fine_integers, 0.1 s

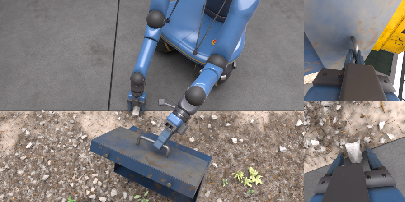R 604 34 21, 27 18 -95, 56 -83 0, 72. L 778 366 431, 91 7 -40, 41 -2 91, 12. Camera 1003 543 1267, -35 -34 -87, -70 71 1
60431,3431,2071,-28789,-8728,-4789,7200,77795,36556,43093,15024,15511,10562,1166

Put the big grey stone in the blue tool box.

60433,3434,2321,-28790,-8730,-4779,3200,77611,36533,44652,14906,15282,10860,10
